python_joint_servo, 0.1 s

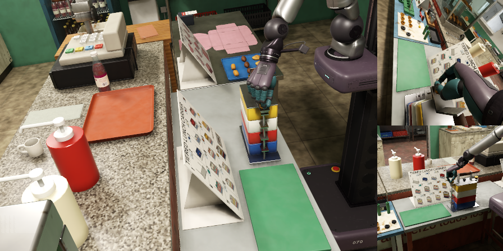R joints -10 19 24 113 20 15 -38, 443 290 250, 0 0 -100, 63 77 0, 0, tips 24 49 118, 17 58 124, 7 44 67, -10 41 59, -22 41 54. Torso joints 757. Base. Camera 689 1254 872, 1 -83 -56, -99 7 -13
arm.servo_j([-0.171, 0.335, 0.415, 1.968, 0.343, 0.266, -0.665])
arm.gripper.move(0.000)
arm.move_thumb(0.024, 0.049, 0.118)
arm.move_index(0.017, 0.058, 0.124)
arm.move_middle(0.007, 0.044, 0.067)
arm.move_ring(-0.010, 0.041, 0.059)
arm.move_little(-0.022, 0.041, 0.054)
torso.move(0.757)
base.move(0.000, 0.000, 0.000)

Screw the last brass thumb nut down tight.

arm.servo_j([-0.072, 0.357, 0.495, 1.957, 0.368, 0.296, -0.785])
arm.gripper.move(0.026)
arm.move_thumb(0.013, 0.016, 0.124)
arm.move_index(0.015, 0.074, 0.126)
arm.move_middle(0.007, 0.043, 0.071)
arm.move_ring(-0.010, 0.041, 0.062)
arm.move_little(-0.021, 0.040, 0.057)
